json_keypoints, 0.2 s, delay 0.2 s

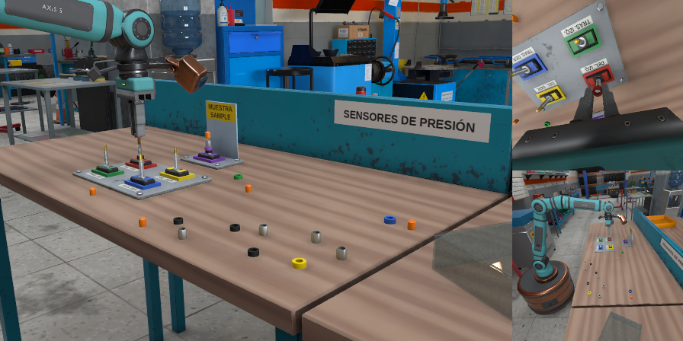R 742 328 92, 0 0 -100, -21 98 0, 17. Camera 543 -873 296, 36 90 -25, 92 -38 -2
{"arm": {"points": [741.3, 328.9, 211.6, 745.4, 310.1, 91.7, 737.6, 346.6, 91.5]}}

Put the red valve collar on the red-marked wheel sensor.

{"arm": {"points": [741.5, 328.8, 180.5, 743.7, 318.5, 60.5, 739.5, 338.0, 60.4]}}
